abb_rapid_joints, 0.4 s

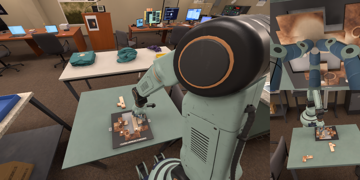R joints -6 10 130 -2 30 -128, 337 35 71, 2 0 -100, -70 71 -1, 6, tips 0 -11 146, 9 5 146, -10 6 146. Torso joints 253. Base. Camera 48 180 663, 65 -26 -71, -37 -93 0
MoveAbsJ [-5.6,9.8,130.3,-1.8,30.1,-127.5], vmax, fine, tool0;
g_MoveTo 6.0;
Set_thumb [0.0,-10.9,145.6];
Set_index [9.1,5.2,145.9];
Set_middle [-10.2,5.6,145.9];
Set_torso [252.8];
Set_base [0.0,0.0,0.0];

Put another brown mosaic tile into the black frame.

MoveAbsJ [-5.8,12.1,131.6,-1.9,26.8,-127.4], vmax, fine, tool0;
g_MoveTo 0.0;
Set_thumb [0.0,1.0,139.7];
Set_index [-5.8,-2.8,135.9];
Set_middle [5.8,-4.5,135.9];
Set_base [0.0,0.1,0.0];
